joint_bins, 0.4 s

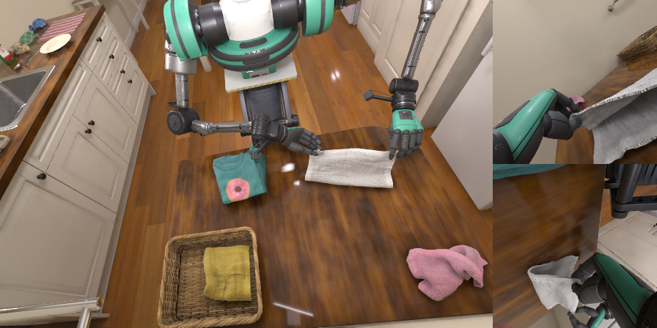R joints 36 22 -61 109 59 -61 -140, 380 139 851, 55 75 -37, -74 22 -64, 0, tips 11 48 120, 20 54 125, 3 58 126, -13 49 122, -28 51 109. L joints -11 105 -38 115 95 40 -10, 437 373 862, 57 -18 -80, -77 23 -60, 0, tips 19 -46 122, 25 -58 126, 4 -50 122, -13 -50 122, -28 -52 110. Torso joints 263. Base. Camera 853 16 1556, -56 -13 -82, 7 98 -20

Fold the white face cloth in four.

121 131 118 134 104 140 125 0 128 128 128 128 128 128 128 128 128 128 128 128 128 128 128 121 111 122 116 110 143 129 0 128 128 128 128 128 128 128 128 128 128 128 128 128 128 128 128 128 128 128
